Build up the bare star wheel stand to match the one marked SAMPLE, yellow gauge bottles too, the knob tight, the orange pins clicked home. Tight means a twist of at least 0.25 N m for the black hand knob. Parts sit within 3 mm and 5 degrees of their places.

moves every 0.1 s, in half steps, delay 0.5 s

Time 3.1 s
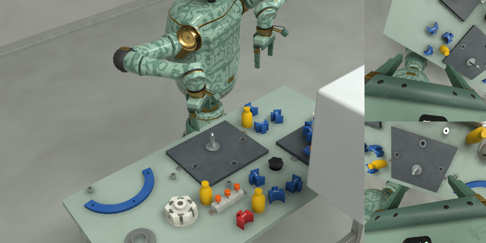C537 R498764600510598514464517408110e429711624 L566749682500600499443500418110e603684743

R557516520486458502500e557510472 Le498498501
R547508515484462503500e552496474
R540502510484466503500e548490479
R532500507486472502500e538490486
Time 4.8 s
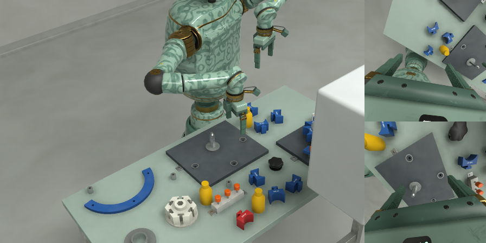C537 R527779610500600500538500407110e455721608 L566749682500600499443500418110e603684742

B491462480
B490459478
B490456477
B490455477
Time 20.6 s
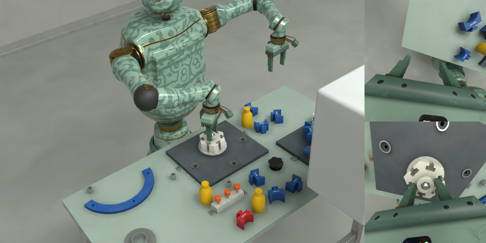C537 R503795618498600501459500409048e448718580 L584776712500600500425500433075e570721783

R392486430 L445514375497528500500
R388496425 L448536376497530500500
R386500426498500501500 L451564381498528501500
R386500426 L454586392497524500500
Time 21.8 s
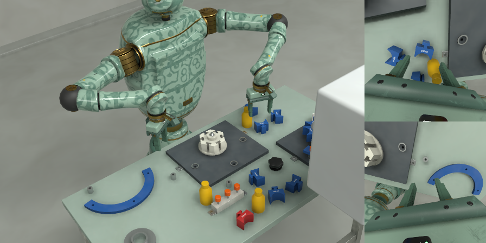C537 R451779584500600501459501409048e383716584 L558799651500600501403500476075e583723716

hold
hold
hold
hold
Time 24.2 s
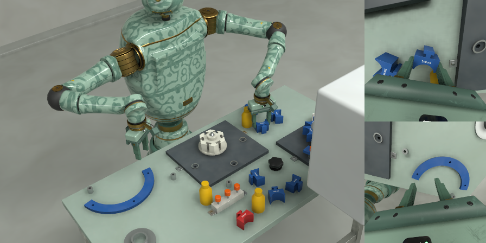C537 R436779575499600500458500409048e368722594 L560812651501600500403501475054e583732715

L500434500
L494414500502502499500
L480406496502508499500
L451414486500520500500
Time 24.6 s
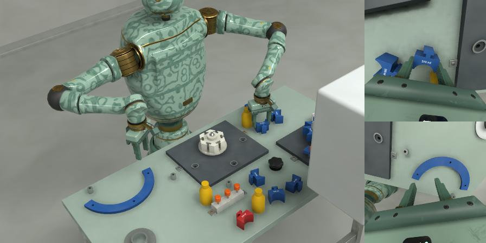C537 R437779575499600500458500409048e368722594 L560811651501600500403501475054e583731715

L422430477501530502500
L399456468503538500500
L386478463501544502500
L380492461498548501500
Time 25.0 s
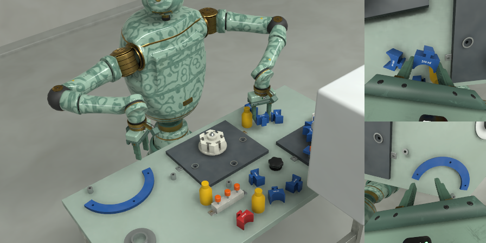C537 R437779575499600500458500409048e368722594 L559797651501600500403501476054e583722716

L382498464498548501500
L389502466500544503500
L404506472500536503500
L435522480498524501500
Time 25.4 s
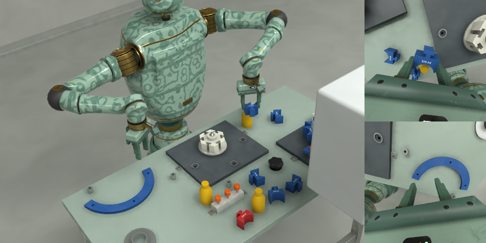C537 R437779575499600500458500409048e368722594 L542784645501600500400501500054e578715703

L467538489498514501500
L487538498
L497526500
L500514500
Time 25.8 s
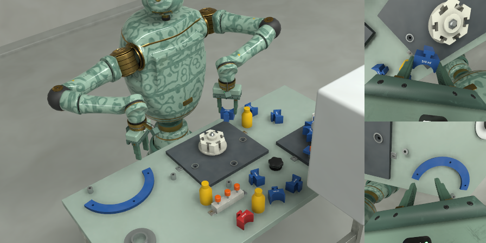C537 R437779575499600500458500409048e368722594 L518784638500600500405500532054e567716685

L500506500
hold
R500498500
hold
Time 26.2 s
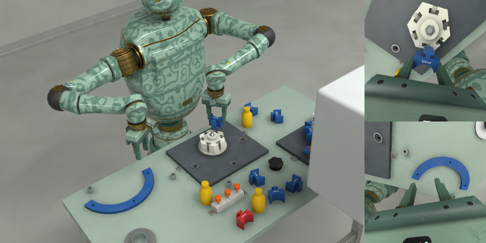C537 R437779575499600500458500409048e368722594 L511791635500600500409500541054e564722682

hold
hold
L501500502
L506500500499500498500
L506502500499498498500
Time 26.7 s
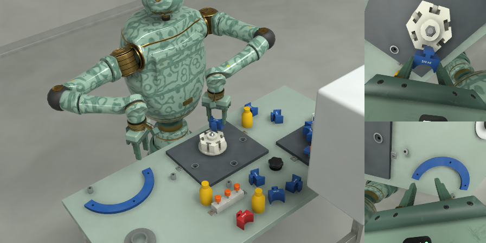C537 R437779575499600500458500409048e368722594 L511792635500600500409500541054e564722682

hold
L503502500
L503506500
L501508502
L498510501
L498510501
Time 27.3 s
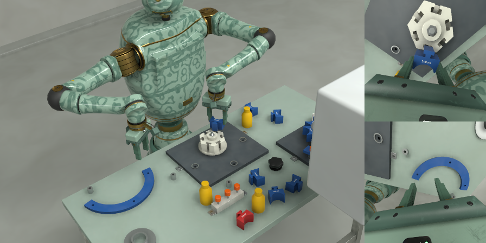C537 R437779575499600500458500409048e368722594 L512793635500600499408501540054e565723682

L498510501
L500510500
L500510500
L500510500
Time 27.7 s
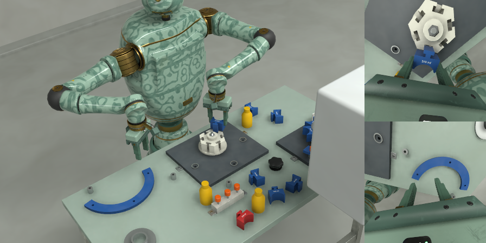C537 R437779575499600500458500409048e368722594 L512794635500600499408501540054e565724682

L500508500
L501508502
L500510503
L498510501
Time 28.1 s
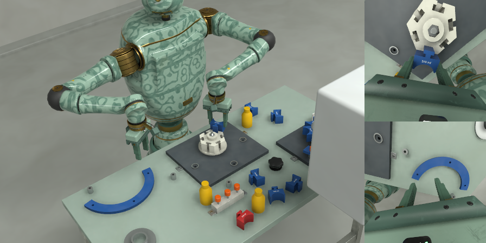C537 R437779575499600500458500409048e368722594 L512797635500600499408501540054e565726682

L500510500
L500510500
L500510500
L498508501
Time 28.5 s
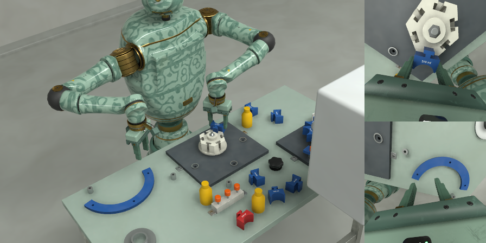C537 R437779575499600500458500409048e368722594 L512799635501600499408501540054e565727682

L498508501
L500510503
L501510502
L500510500
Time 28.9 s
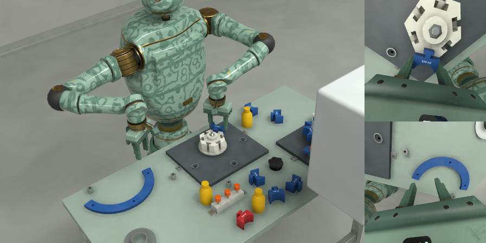C537 R437779575499600500458500409048e368722594 L512801635500600499408501540054e564729682

L500510500
L500506500
L500498500
hold
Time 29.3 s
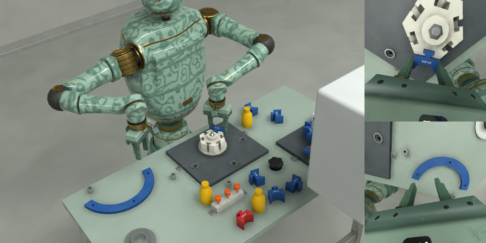C537 R437779575499600500458500409048e368722594 L512803635500600499408501540054e564730682

hold
hold
hold
hold
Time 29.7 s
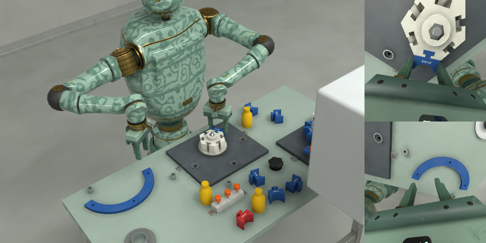C537 R437779575500600500458500409048e368722594 L512805635500600499408501540054e564731682

L501500502500500500510
hold
hold
L498492501
L498484501
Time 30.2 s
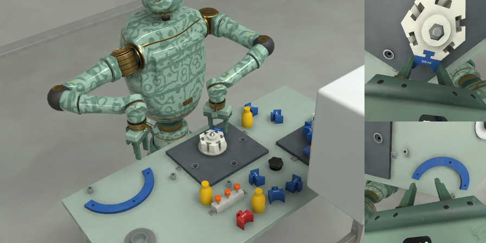C537 R437779575499600500458500409048e368722594 L512805635500600499408501540054e564731682

L503460503
L508436509500502500511
L525424532500510500500
L544428557500520500500
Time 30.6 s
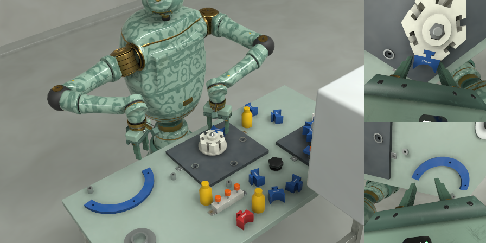C537 R437779575499600500458500409048e368722594 L512804635500600499408501540064e564731682

L566450580500530500500
L581476594501536502500
L587494602501538502500
L587502604503538500500
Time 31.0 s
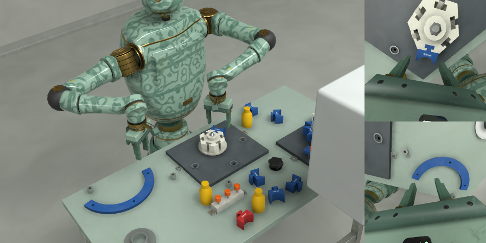C537 R437779575500600501458500409048e368722594 L515793638500600499410501543075e567722685

L587520604502538499500
L585542601502536499500
L573564588503532500500
L556576568503524500500
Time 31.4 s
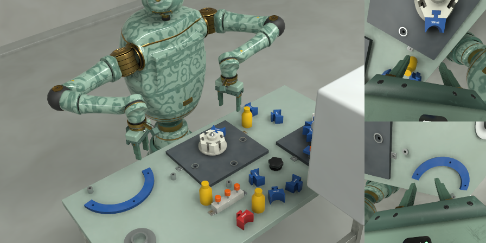C537 R437779575500600501458500409048e368722594 L531786656499600498422501563075e581719708

L534566542502516499500
L516542518
L505520506
hold
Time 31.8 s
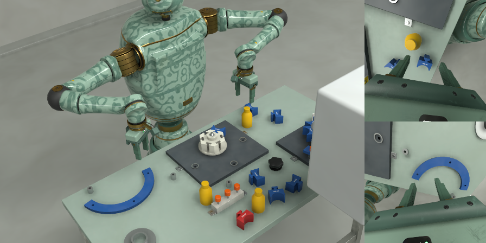C537 R437779575500600500458500409048e368722594 L548793677499600499441500581075e586726737

hold
L500500500
hold
hold
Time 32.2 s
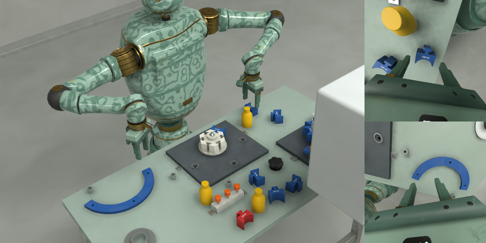C537 R437779575500600500458500409048e368722594 L553804682500600500447500585075e585732745

L501506502
L503514503
L504528502
L504536502499498498500
L501532502
L500520503
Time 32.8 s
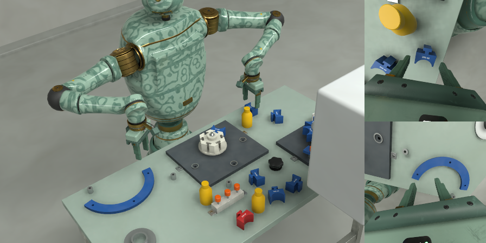C537 R437779575499600500458500409048e368722594 L553804682500600500447500585075e585732745

L500510500
L500504500498500501460
L500502500500500500460
L501500502500500500460
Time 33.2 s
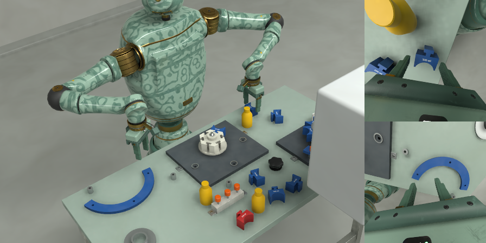C537 R437779575499600500458500409048e368722594 L554811683501600500446500584075e584736745

L500500500500500500490
L500498500500500500490
L500492500500500500490
L498480501
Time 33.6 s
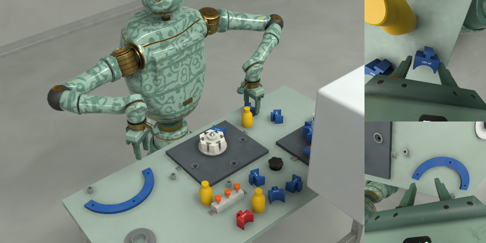C537 R437779575499600500458500409048e368722594 L554812683500600499446501584054e584736745

L498452501
L497426497500502500500
L490406479502506499500
L479400457502510499500
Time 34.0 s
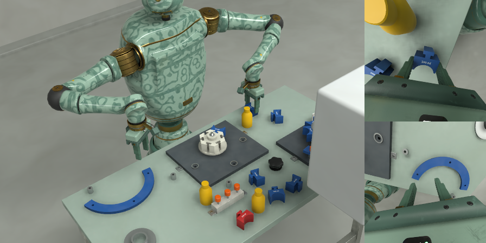C537 R437779575499600500458500409048e368722594 L554812683500600499446501584054e584736745

L463406426502516499500
L451418400500522500500
L443446385500524500500
L439472381500524500500
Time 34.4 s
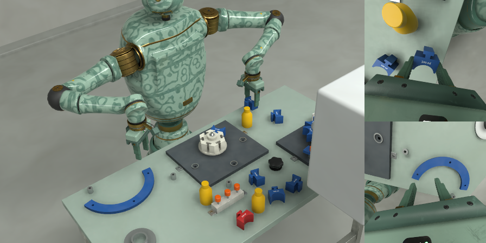C537 R437779575499600500458500409048e368722594 L553798681500600499448501585054e585729744

L439490381498526501500
L439498381497526503500
L439508381496526501500
L442518384497524500500
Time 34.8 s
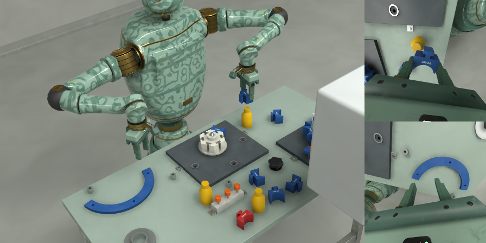C537 R437779575499600500458500409048e368722594 L543781662501600500460501592054e584719720

L452540404497520500500
L466556429497514500500
L483550462496508501500
L494532487
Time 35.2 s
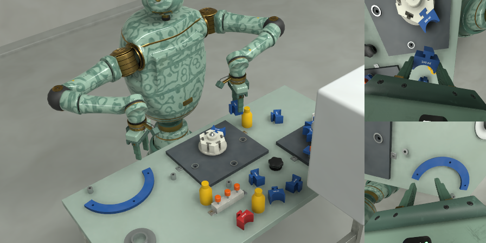C537 R437779575499600500458500409048e368722594 L531781636500600500478500598054e574720694

L499518498
L501508502499500498500
hold
hold
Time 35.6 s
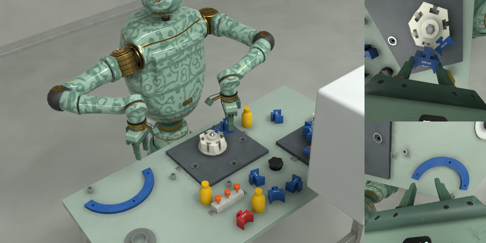C537 R437779575499600500458500409048e368722594 L523790621500600500489500599054e563728680

hold
hold
hold
hold
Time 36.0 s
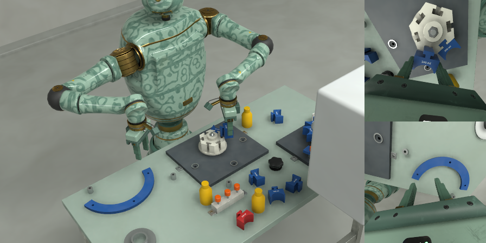C537 R437779575499600500458500409048e368722594 L523793620500600499489501599054e563730680

L500500503501500502500
L498504504501498502500
L500508503
L500510500
L500510500e498516501
L498508501
L500508503
L501510502
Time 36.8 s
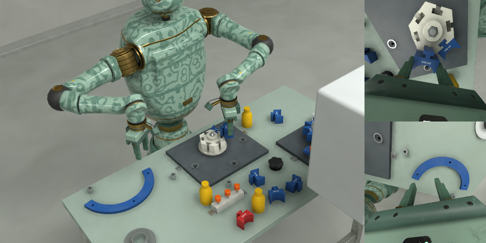C537 R437779575499600500458500409048e368722594 L523793621500600500488500599054e563731681

L500510500
L500510500
L498508501
L498508501
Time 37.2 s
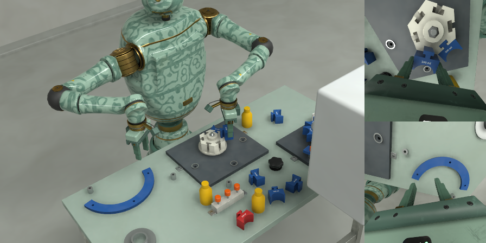C537 R437779575499600500458500409048e368722594 L523795621500600500488500599054e562733681

L498510501
L500510500
L500508500
L500508500
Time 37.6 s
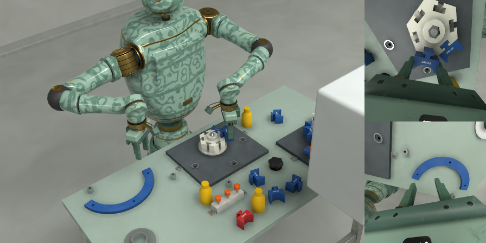C537 R437779575499600500458500409048e368722594 L523798621500600500488500599054e562735681

L498510501
L500510500
L501510502
L501508502
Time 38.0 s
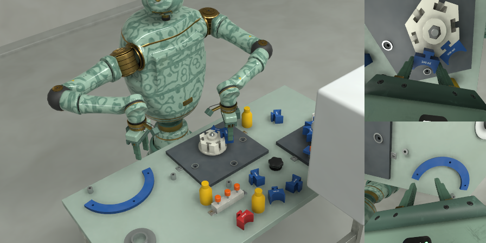C537 R437779575499600500458500409048e368722594 L523800621500600500488500599054e562736681

L498508501
L498510501
L500510500
L500506500
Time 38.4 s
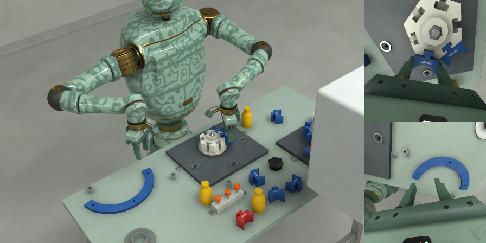C537 R437779575499600500458500409048e368722594 L523802621500600500488500599054e561738681

hold
hold
L500500500
hold
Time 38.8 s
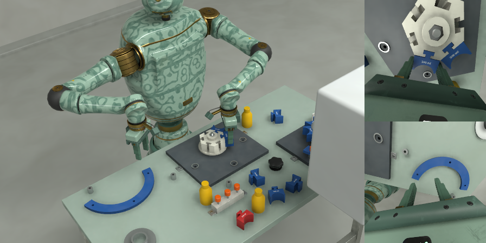C537 R437779575499600500458500409048e368722594 L523805621500600500488500599054e561739681

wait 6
L500500500500500500510
hold
hold
hold
L498496501
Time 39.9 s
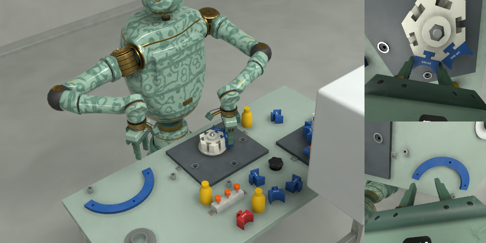C537 R437779575499600500458500409048e368722594 L523805621500600500488500599054e561739681

L500492503
L501480502
L503454503
L511430509500500500511
L533420527500502500500
